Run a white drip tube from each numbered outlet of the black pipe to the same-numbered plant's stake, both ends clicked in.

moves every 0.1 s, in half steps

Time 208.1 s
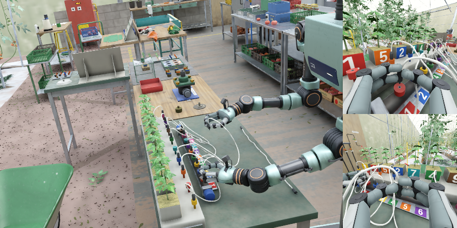C523 R521671601416514448448500585002t500489629i512505631m488509631e650664638 L508688539417506555556502583001t500511629i512496631m488490631e632660513

hold
hold
hold
L502502500498500500500
L502506501498500499500
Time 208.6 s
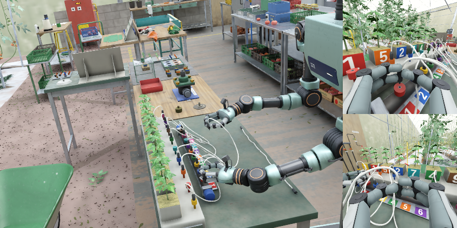C523 R521671601416514448447500585002t500489629i512505631m488509631e650664638 L508689539417506555556502583001t500511629i512496631m488490631e632660513

L502508501
L502510500
L502510500
L504512499
L503516497498500499500
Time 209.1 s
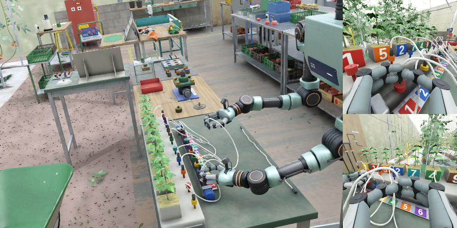C523 R521671601416514448447500585002t500489629i512505631m488509631e650664638 L508691539417507555556502583001t500511629i512496631m488490631e631660513

L505522497t500482487i500515489m500516490
L505522497497500497500t500480485i500517488m500518489
Lt500478483i500519486m500520487
Lt500477482m500520486
hold
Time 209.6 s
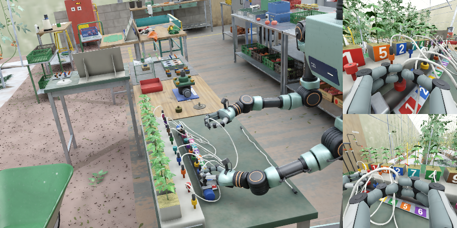C523 R522671601416514448447500585002t500489629i512505631m488509631e650664638 L508692539417508556556503583001t500511629i512496631m488490631e630660513

Li500519486
R500498500 L505520497
L507524494
L507532494497500497500
L509538494495500495500
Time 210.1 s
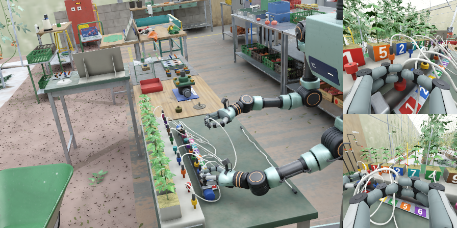C523 R522670601416514448447500585002t500489629i512505631m488509631e650664639 L508693539417508556556503583000t500511629i512496631m488491631e629660513

L511542493
L508542492
L507532494
L505520497501500498500
L504508499504500499500
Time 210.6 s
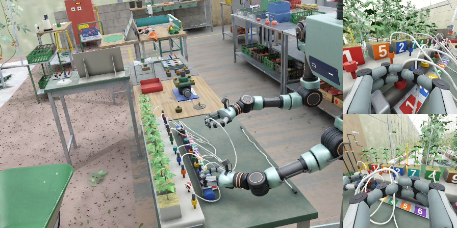C523 R522670601416514448447500585002t500489629i512505631m488509631e650664639 L508694539417509556556504583000t500511630i512496631m488490631e629659513

L502500500504500501500
L500494502
L502492501
hold
hold
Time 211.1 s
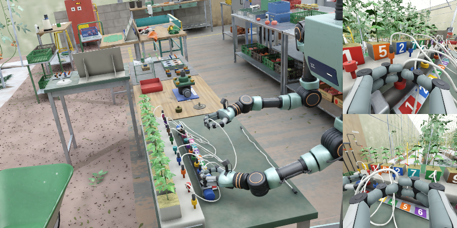C523 R521671601416514448447500585002t500489629i512505631m488509631e650664639 L508694539417508556556503583000t500511629i512497631m488490631e630660513

L502494501t500478483m500520487
L502496501t500486489i500509492m500512491
Lt500500498i500494498m500500497
Lt500508501i500486500m500492499
Lt500509501i500486500m500492500
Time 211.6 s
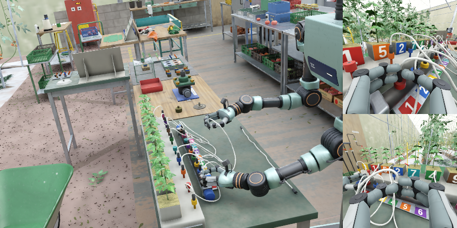C523 R521671601416514448447500585002t500489629i512505631m488509631e650664639 L508693539417507556556503583006t500513629i512491630m488488630e630660513

L506494499t500509501i500488500m500492500
L524488488t500504500i500495500m500496501
L547476474t500500499i500499500m500499500
L571468464497502497500
L589464460490504492500t500499500i500501500
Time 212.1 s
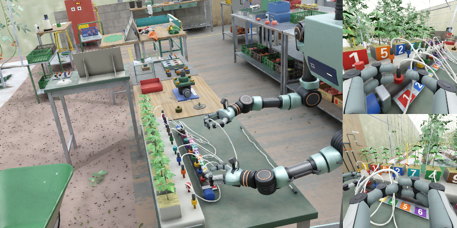C523 R521671601416514448447500585002t500489629i512505631m488509631e650664639 L516689534418509556556503582021t500519629i512481630m488481631e641662510

L601464459481508488500
L603464460473512484500
L608466461468514479500
L616468461463514476500
L622468462460516473500
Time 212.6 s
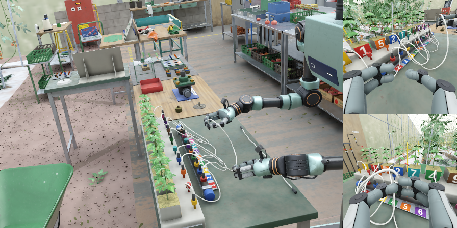C523 R521671601416514448447500585002t500489629i512505631m488509631e650664639 L544681523427537558566513574021t500519629i512481630m488482630e667659490

L617472465458518471500
L591478476458518471500
L562484485463516474500
L531492492472512480500
L512496499483508488500
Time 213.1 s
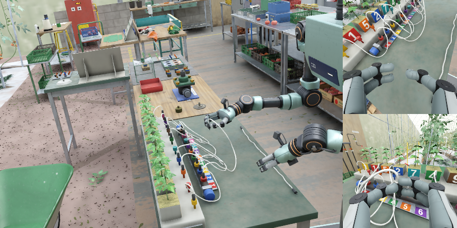C523 R521671601416514448447500585002t500489629i512505631m488509631e650664639 L566677516447570548579520558021t500519629i512482630m488482630e673646469

L504496501490504494500
hold
hold
hold
hold
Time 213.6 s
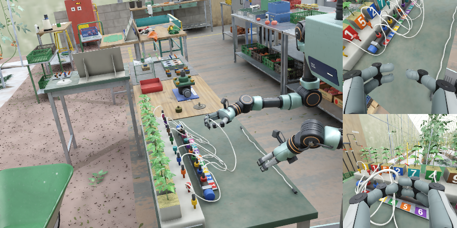C523 R521671601416514448447500585002t500489629i512505631m488509631e650664639 L566677516450573546580520556021t500519629i512482630m488482630e672647470

B500500501
B501500510
B502502526
B503504543
B504505556
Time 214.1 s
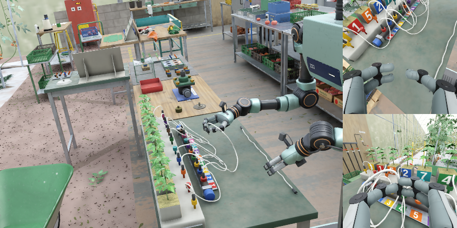C523 R519671587421514440440501580002t500489629i512505631m488509631e645664636 L571677507446573541575520563021t500519630i512482630m488482630e678647470

L501500498 B505505564
B506506568
B506506566
B505505558
B503504545
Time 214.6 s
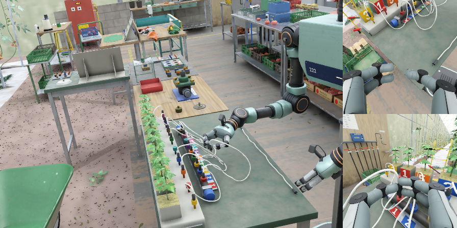C523 R519671548437514424423500564002t500489629i512505631m488509631e630664626 L588677482438573528558520579021t500519629i512482630m488482630e701647472

B502503529
B501501512
hold
hold
hold
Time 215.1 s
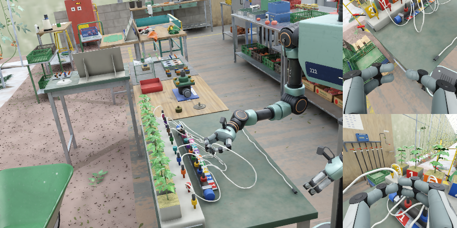C523 R520671543440514422421500561002t500489629i512505631m488509631e627664623 L591677479437573525555520581021t500519629i512482630m488482630e706647473

hold
hold
hold
hold
R480496484499500502500
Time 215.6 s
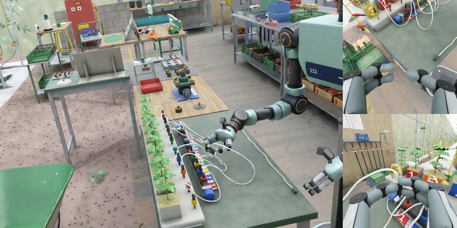C523 R519671542440514422421500561002t500489629i512505631m488509631e627664623 L591677479437573525555520581021t500519629i512482630m488482630e706647473

R456494462495500505500
R431496439496500507500
R417504424495500505500
R417514424497500505500t500518487i500484489m500484490
R430524433497500505500t500520485i500483488m500482489
